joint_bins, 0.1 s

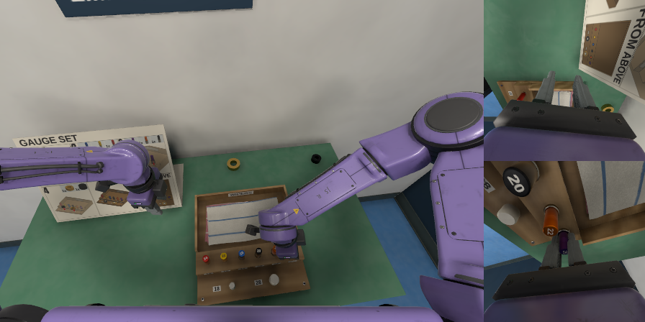R joints 107 18 44 130 61 80 -4, 282 -148 60, -1 -34 -94, 100 -4 0, 17. L joints 133 57 32 131 -66 -72 -12, 380 240 147, 0 0 -100, 100 -4 0, 36. Torso joints 804. Base. Head 0 54. Camera 123 0 711, 59 0 -81, 0 -100 0

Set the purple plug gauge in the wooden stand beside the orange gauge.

128 128 128 128 128 128 128 1 128 128 128 128 128 128 128 98 128 128 128 128 128 128
